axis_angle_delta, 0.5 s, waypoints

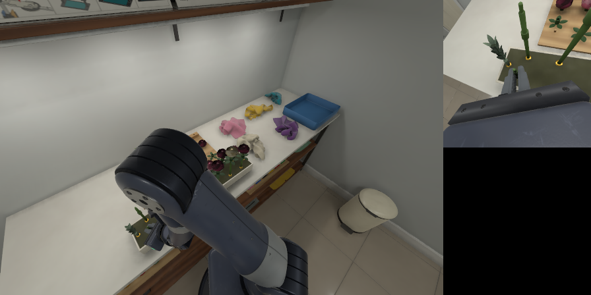R 253 397 107, 33 69 -65, 90 -43 0, 8. Base. Camera 20 146 774, 69 -8 -72, -11 -99 0

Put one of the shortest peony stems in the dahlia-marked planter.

position: 0.0 0.0 -0.9; rotation: 0.95 -0.30 -0.11 0.2; gripper: 0.0
base: 0.0 0.0 0.0
